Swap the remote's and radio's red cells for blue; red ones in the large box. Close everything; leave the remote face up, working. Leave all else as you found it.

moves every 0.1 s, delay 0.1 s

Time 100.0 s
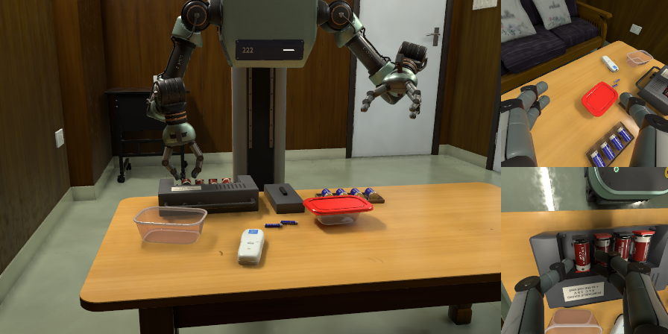C514 R457581566513599502598487516030t500475645i512522646m488522646e429541639 L593532544456556430415500553106t500562645i512439647m488439647e631526659

hold
Rt500501500
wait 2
R500506501
R501513501
R501515501500500499500
R501511501
R500506501
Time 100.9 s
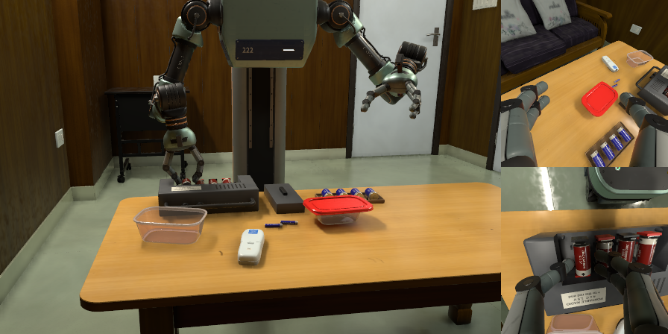C514 R457585566514599502598486516030t500476645i512523647m488522646e431542640 L593532544456556430415500553106t500562645i512439647m488439647e631526659

hold
hold
Rt500504500i500497500m500497500
Ri500496500m500496500
Rt500499500i500496500
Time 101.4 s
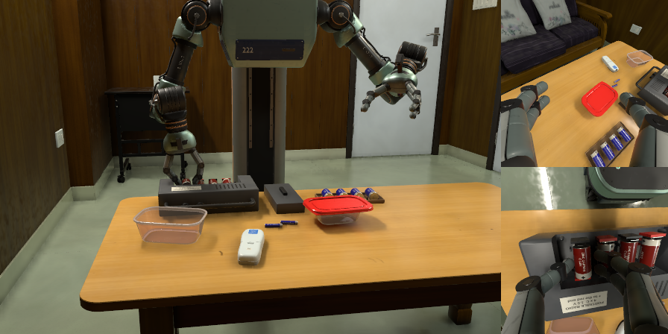C514 R457586566514599502598486516026t500477645i512521646m488521646e431542641 L593532544456556430415500553106t500562645i512439647m488439647e631526659

Rt500498500i500496500m500496500
Ri500496500m500496500
Ri500496500m500496500
Ri500496500m500499500
Rt500502500i500499500m500499500
